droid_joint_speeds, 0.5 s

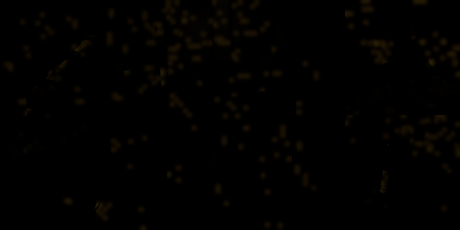R joints -18 49 25 68 39 -37 -53, 807 349 1208, 98 20 -3, 20 -98 0, 79. Torso joints 664. Camera -249 -738 1143, 81 54 -21, 54 -84 -5

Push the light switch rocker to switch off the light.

[0.04, -0.32, 0.07, 0.68, -0.09, -0.34, 0.26, 0.00, 0.000]
